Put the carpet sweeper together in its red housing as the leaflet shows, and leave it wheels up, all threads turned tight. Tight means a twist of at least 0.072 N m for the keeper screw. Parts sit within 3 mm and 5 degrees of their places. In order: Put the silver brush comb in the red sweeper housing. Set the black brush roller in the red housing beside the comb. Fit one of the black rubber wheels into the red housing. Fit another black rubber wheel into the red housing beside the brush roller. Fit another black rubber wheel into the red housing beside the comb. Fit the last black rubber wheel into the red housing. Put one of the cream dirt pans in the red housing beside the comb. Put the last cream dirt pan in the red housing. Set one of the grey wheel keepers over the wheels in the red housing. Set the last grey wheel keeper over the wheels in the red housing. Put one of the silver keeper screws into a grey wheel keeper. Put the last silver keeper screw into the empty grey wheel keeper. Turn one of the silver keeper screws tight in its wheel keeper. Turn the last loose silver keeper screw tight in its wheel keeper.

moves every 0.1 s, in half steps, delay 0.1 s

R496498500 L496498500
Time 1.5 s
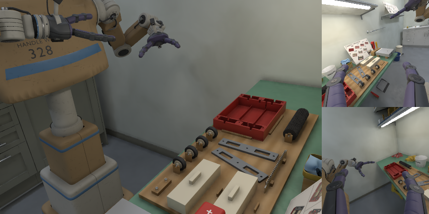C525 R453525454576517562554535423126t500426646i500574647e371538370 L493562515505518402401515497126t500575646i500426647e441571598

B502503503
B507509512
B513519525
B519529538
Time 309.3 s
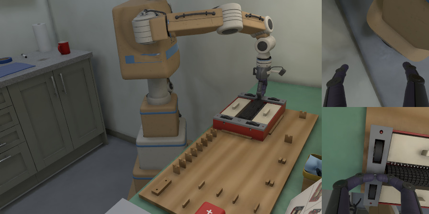C525 R599627526499600499441499419003t500490630i500509630e556537502 L503733655508600499418506443126t500575646i500426647e482609657

R498500500502542498500t500510493i500483489
R498500500502542498500
R498500500500544500500t500511492i500481487
R498500500500542500500e498500504
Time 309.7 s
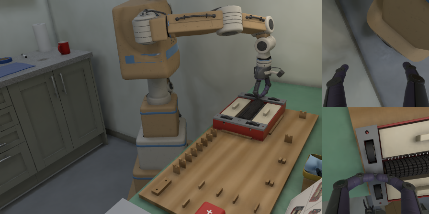C525 R599627526500600500417500444003t500490630i500509631e556538501 L503733655508600499418506443126t500575646i500426647e482609657

R498500500500542498500 Le502500498
R498500498500542498500t500512491i500479485
R498500498502542500500
R498500498500544500500
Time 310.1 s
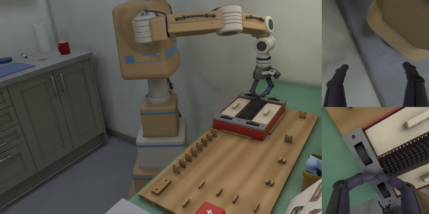C525 R599627526500600500405500470003t500490630i500510631e556538501 L503733655508600499418506443126t500575646i500426647e482609657

R498500498500544500500
R498500500500542500500e498498504
R498500500500542500500
R498500498500542500500
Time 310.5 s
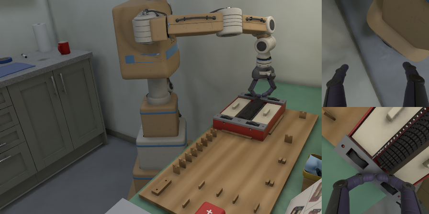C525 R599627526500600500400500501003t500490630i500509630e556538501 L503733655508600499418506443126t500575646i500426647e482609657

R498500498500542498500
R498500498500542498500e502494500
R498500498500542500500
R498500498500544500500
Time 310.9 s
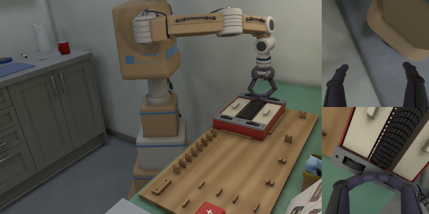C525 R599627526500600500405500530003t500490630i500510630e556538501 L503733655509600499418506443126t500575646i500426647e483608656

R498500500500544500500
R498500498500542500500e502498504
R498500498500542500500
R498500498500542500500
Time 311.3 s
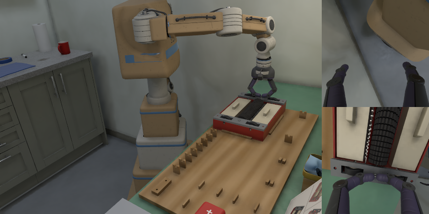C525 R599627526500600500416500554003t500490629i500509630e556538501 L503733655508600499418506443126t500575646i500426647e482609657

R498500498500544500500e500498504
R498500498500542500500
R498500498500542500500
R498500498500542500500
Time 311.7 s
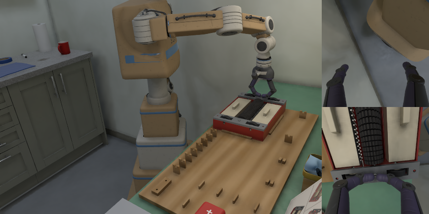C525 R599627527500600500439500579003t500490629i500509630e556538501 L503733655508600499418506443126t500575646i500426647e483609657

R498500496500544500500t500513490i500478485e500500502
R496500496500544500500
R496500496500542500500
R498500498500542500500e498502502
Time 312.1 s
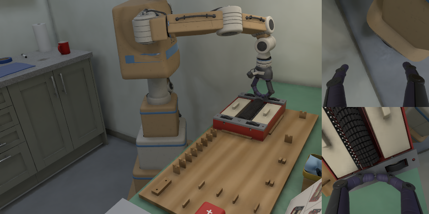C525 R599627527500600500465500594003t500490629i500509630e556538501 L503733655508600499418506443126t500575646i500426647e483609657

R498500498500540500500 Le500500500
R496500498500526500500
R496500496500510500500
hold
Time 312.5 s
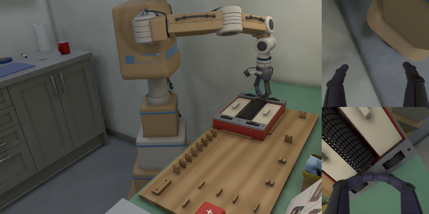C525 R599627527500600500483500599003t500490630i500509630e556538501 L503733655508600499418506443126t500575646i500426647e482609657

hold
R496500498500516500500
R496500498500534500500
R498500498500542498500e502500500
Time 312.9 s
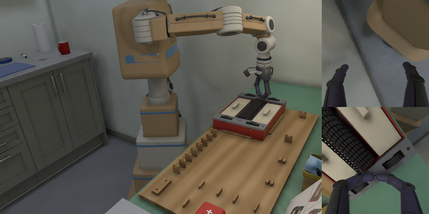C525 R599627527500600500495500600003t500490630i500509630e556539501 L503733655508600499418506443126t500575646i500426647e482609657

R498500498500544500500
R498500496500542500500
R498500498500542500500e502498504
R496500496500544500500
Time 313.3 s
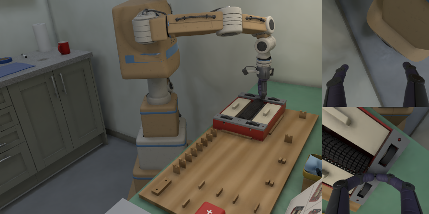C525 R599627527500600500521500598003t500490629i500509630e556538501 L503733655508600499418506443126t500575646i500426647e483609657

R496500498500544500500
R496500498500544500500e500502502
R496500498500542500500
R498500496500542500500
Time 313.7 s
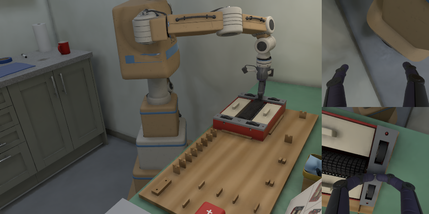C525 R599627527500600500553500585003t500490630i500509630e556538501 L503733655508600499418506443126t500575646i500426647e483608657

R498500496500542500500
R496500496500544500500e500496500
R496500498500544500500
R496500496500542500500
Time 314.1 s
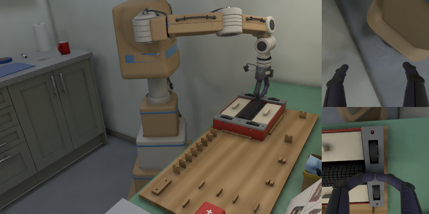C525 R599627527500600500573500568003t500490630i500509630e556538501 L503733655508600499418506443126t500575646i500426647e483609657

R498500496500542500500
R498500496500542500500e502498504
R496500496500544500500
R496500496500542498500
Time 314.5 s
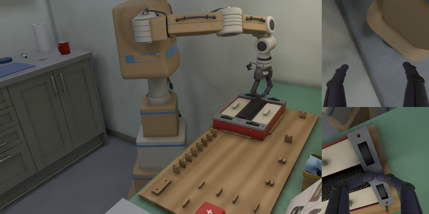C525 R599627527500600500590500543003t500490630i500509630e556538501 L503733655508600499418506443126t500575646i500426647e483609657

R496500496500542500500e500498500
R496500496500542500500
R496500498498544500500
R496500496500544500500
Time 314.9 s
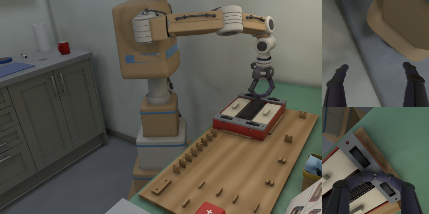C525 R599627527500600500599500514003t500490630i500509631e556538501 L503733655508600499418506443126t500575646i500426647e483609657

R496500498500542500500
R496500496500542500500
R496500498500540500500
R496500498500526500500
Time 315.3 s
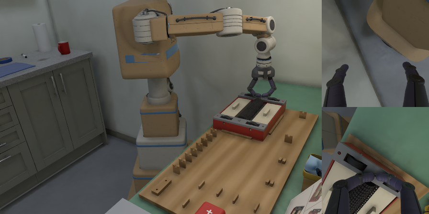C525 R599627526500600500598500481003t500490629i500509631e556540501 L503733655508600499418506443126t500575646i500426647e483609657

hold
hold
Rt500511493i500483490
Rt500504498i500494497
Rt500499500i500501500
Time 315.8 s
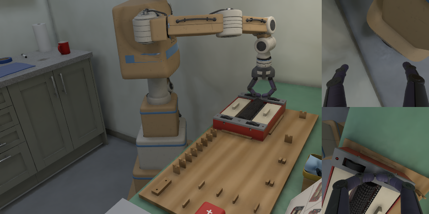C525 R599627527500600500597500476003t500490630i500509631e556540501 L503733655508600499418506443126t500575646i500426647e483609657

Rt500496500i500503500
Rt500494500i500505500
Rt500493500i500509500
Rt500496500i500508500
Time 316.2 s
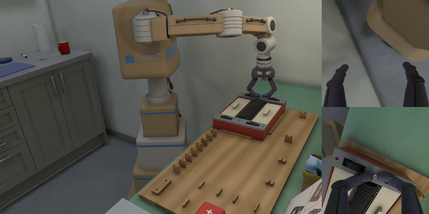C525 R599627526500600500597500477010t500485630i500512630e556540501 L503733655508600499418506443126t500575646i500426647e483609657

hold
Ri500501500
hold
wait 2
R496480498
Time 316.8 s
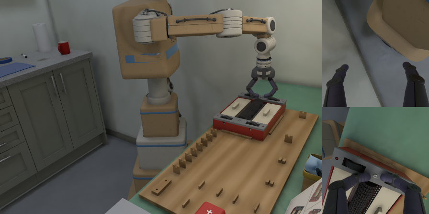C525 R599627526500600500597500477019t500482630i500518630e556540501 L503733655508600499418506443126t500575646i500426647e483609657

R496464498
R498458498e502464498
R498464498e500464502
R496476498e502476500
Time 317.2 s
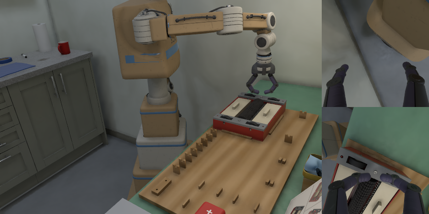C525 R599621526500600500597500477019t500482630i500518630e556534500 L503733655508600499418506443126t500575646i500426647e482609657

hold
hold
hold
R498498498500482500500t500502500i500498500
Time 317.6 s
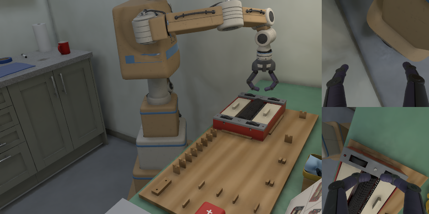C525 R599619526500600500597500477019t500482630i500518630e556533499 L503733655508600499418506443126t500575646i500426647e482609657

R498498498500464500500t500504499i500495498
R498498498500448500500t500501500i500498500
R496498500500440500500t500503499i500496498
R496498500500436500500t500499501i500501501
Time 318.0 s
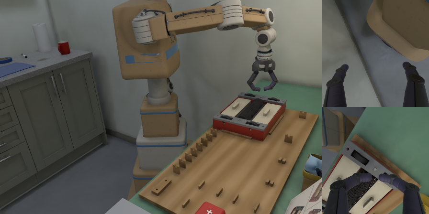C525 R599620526500600500600500510013t500485629i500514629e556532500 L503733655508600499418506443126t500575646i500426647e482609657

R498496498500438500500
R498498498500438500500t500498501i500502502
R496498498500436500500
R496498500500430500500e498482508
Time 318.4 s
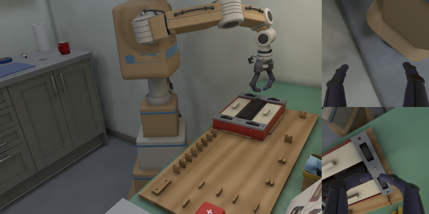C525 R599620526500600500582500557015t500484630i500515631e555530500 L503733655508600499418506443126t500575646i500426647e482609657

R498496498500424500500
R498498498500408500500
R498498498502398500500
R496498498500394500500e500498500
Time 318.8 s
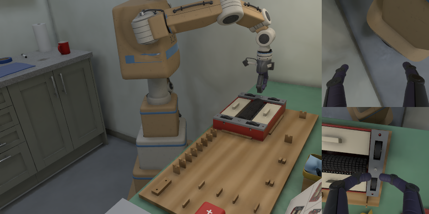C525 R599620526500600500530500595015t500483630i500516631e555526501 L503733655508600499418506443126t500575646i500426647e482609657

R498496498500392500500
R498498498500388500500e500502502
R498498498500390500500e500502502
R496498498500390500500e502508496
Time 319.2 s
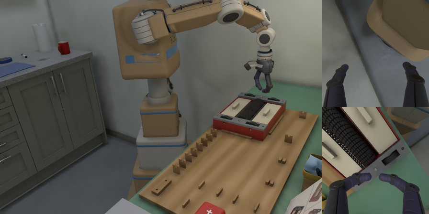C525 R599620526500600500462500593015t500483630i500516631e555526501 L503733655508600499418506443126t500575646i500426647e482609657

R498496500500392500500
R498498498500392500500e502504500
R498498498500390500500 Le500502502
R498498498500388500500e500500502
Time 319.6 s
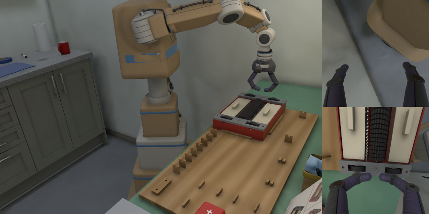C525 R599620526500600500405500531015t500483630i500516631e555526501 L503733655508600499418506443126t500575646i500426647e483608656

R496498498500390498500e500504500
R496498500500388498500e500504498
R498500498500390500500e502508500
R498498498500390500500
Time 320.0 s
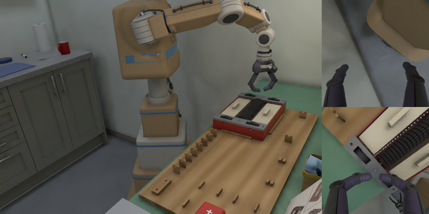C525 R599620526500600500410500455015t500483630i500516631e555527501 L503733655508600499418506443126t500575646i500426647e482609657

R498496498500392500500e500498502
R496498498500390500500e500500502
R498498498500390500500e500502502
R498498498500390500500e502506502
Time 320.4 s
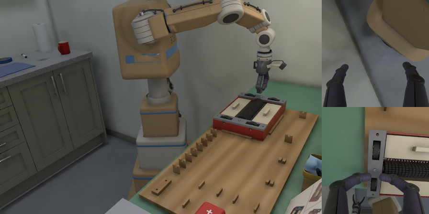C525 R599620526500600500467500406015t500483630i500516631e555526501 L503733655508600499418506443126t500575646i500426647e482609657

R498498500500390500500 Le502500498
R498498500500398500500e500500502
R496502498500414500500
R496512498502444500500
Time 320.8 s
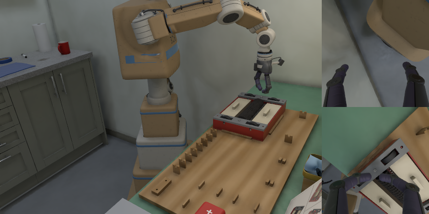C525 R599620526500600500528500404015t500483630i500516631e555526501 L503733655508600499418506443126t500575646i500426647e482609657

R498524498500476500500
R498520498500494500500
hold
hold
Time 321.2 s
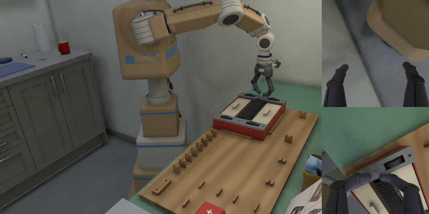C525 R599624526500600500538500408015t500483630i500516631e555528502 L503733655508600499418506443126t500575646i500426647e482609657

hold
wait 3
R496504500
R496512500
R496514498
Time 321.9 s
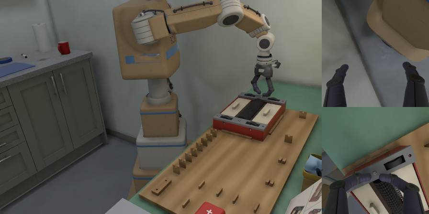C525 R599626526500600500538500407015t500483630i500516631e555529502 L503733655508600499418506443126t500575646i500426647e482609657

R496510498
R496504498
hold
hold
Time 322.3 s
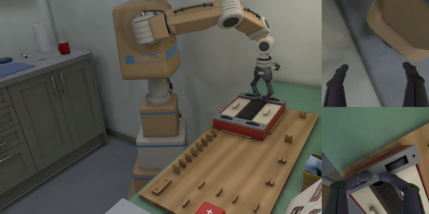C525 R599627526500600500538500407015t500483630i500516631e555530502 L503733655508600499418506443126t500575646i500426647e482609657

Rt500506500i500495500
hold
Ri500495500
Rt500504500i500495500
Rt500498500i500495500
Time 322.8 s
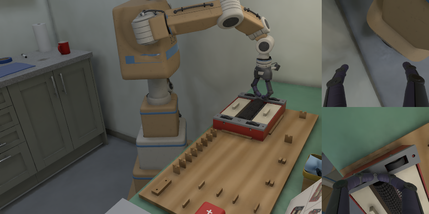C525 R599627526500600500538500407004t500490630i500510631e555530502 L503733655508600499418506443126t500575646i500426647e482609657

Ri500495500
Rt500502497i500494496
Rt500504498
R498498502500502500500t500505498
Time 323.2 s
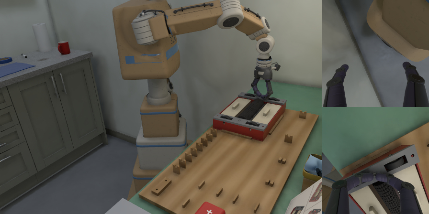C525 R599627526500600500538500407003t500488629i500508631e555530502 L503733655508600499418506443126t500575646i500426647e482609657

R498498500500516500500i500494497
R498498500500532498500i500493496
R498498500500542498500t500505498i500491496
R498498500500544500500t500505497i500491495
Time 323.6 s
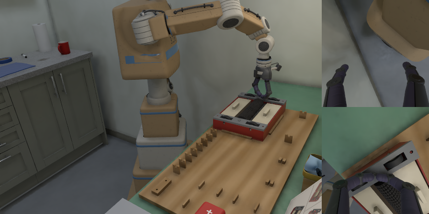C525 R599627526500600500516500401003t500489630i500509631e556531501 L503733655508600499418506443126t500575646i500426647e482609657

R498500498500544500500
R498500498500544500500t500506496i500489494
R496500498500542500500
R496500498500542500500t500507496i500488493
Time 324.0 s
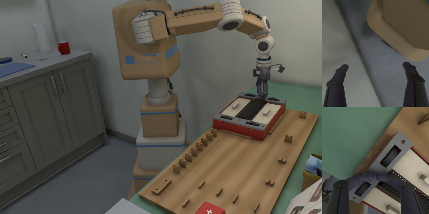C525 R599627526500600500489500401003t500489630i500509631e556533501 L503733655508600499418506443126t500575646i500426647e482609657

R496500498500544500500
R496500498500544500500t500508495i500487492
R498500498500544500500
R498500498500544500500t500510494i500485491
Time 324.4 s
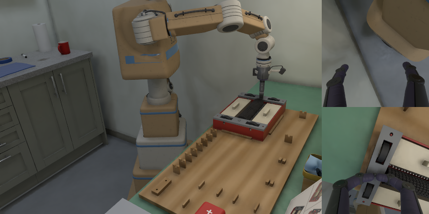C525 R599627526500600500456500410003t500489630i500509631e556534500 L503733655508600499418506443126t500575646i500426647e482609657

R498500498500544500500
R496500498500544500500t500511493i500484490
R496500500502544500500
R496500500502544500500t500511492i500483488
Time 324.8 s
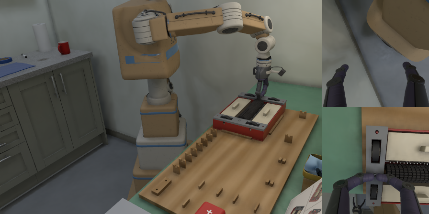C525 R599627526500600500434500425003t500489630i500509631e556536500 L503733655508600499418506443126t500575646i500426647e482609657

R496500498500544500500
R498500498500544500500t500512491i500481487
R498500498500544500500
R498500498500544498500t500513490i500480486
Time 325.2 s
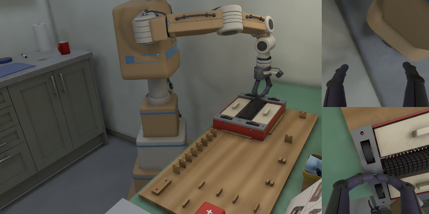C525 R599627526500600500414500449003t500490630i500509631e556538500 L503733655508600499418506443126t500575646i500426647e482609657

R498500498500544500500
R498500498500542500500t500514490i500478485
R498500498500542500500e500500504
R496500498500542500500
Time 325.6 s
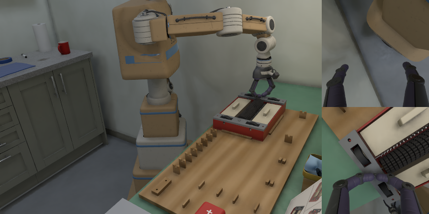C525 R599627526500600500403500477003t500490630i500509631e556539500 L503733655508600499418506443126t500575646i500426647e482609657

R498500498500544500500e498498502
R498500500500544500500 Le502500500
R498500500500544500500
R498500500500544500500
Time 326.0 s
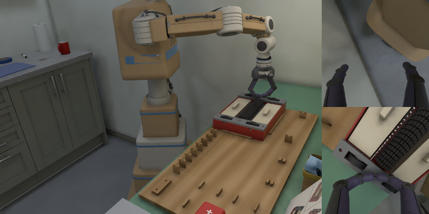C525 R599627526500600500400500508003t500490630i500509631e556538501 L503733655509600499418506443126t500575646i500426647e482609657

R498500498500544498500e498502496
R498500498500544498500
R498500498500542500500e500496504
R498500498500544500500
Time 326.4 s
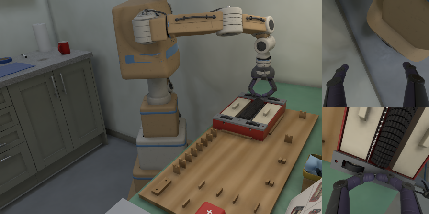C525 R599627526500600500407500537003t500490630i500509631e556538500 L503733655508600499418506443126t500575646i500426647e483609657

R498500500500544500500
R498500500502544500500e502500500
R498500498500542500500
R498500498500542500500
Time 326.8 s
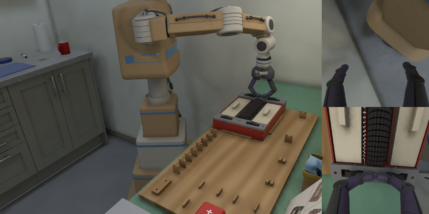C525 R599627526500600500425500566003t500490630i500509631e556538500 L503733655508600499418506443126t500575646i500426647e482609657

R498500498500544500500e502498504
R498500498500544500500
R498500498500544500500
R498500498500544500500
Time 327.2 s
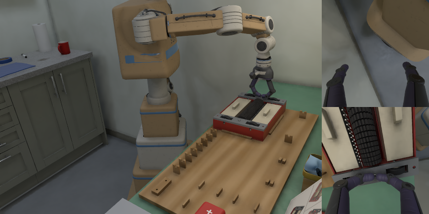C525 R599627526500600500446500584003t500490630i500509631e556538500 L503733655508600499418506443126t500575646i500426647e483609657

R498500498500544500500e502500504
R498500498500542500500
R498500496500526500500
Rt500515489
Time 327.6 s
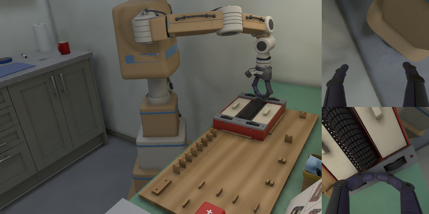C525 R599627526500600500470500595003t500490630i500509631e556538500 L503733655508600499418506443126t500575646i500426647e483609657

hold
hold
R498500496500518500500
R498500496500534500500
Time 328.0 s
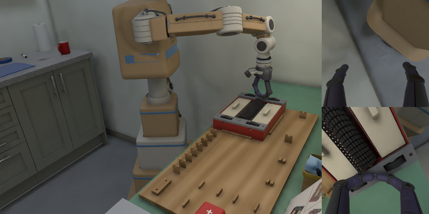C525 R599627526500600500474500597003t500490630i500509631e556538500 L503733655508600499418506443126t500575646i500426647e483609657

R498500496500542500500e500498502
R498500496500542500500
R498500496500544500500
R498500496500544500500e502500502
